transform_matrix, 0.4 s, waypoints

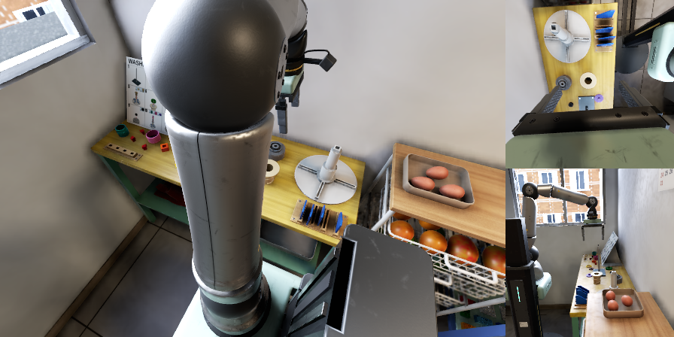R 70 -411 335, -15 -1 -99, -5 100 0, 110. Camera -37 80 712, 25 -58 -77, -92 -40 0
matrix: -0.988 -0.045 -0.146 0.070 -0.044 0.999 -0.009 -0.411 0.146 -0.002 -0.989 0.335; gripper: 0.110

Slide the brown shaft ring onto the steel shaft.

matrix: -0.915 -0.134 -0.381 0.178 -0.126 0.991 -0.047 -0.324 0.384 0.005 -0.923 0.257; gripper: 0.070
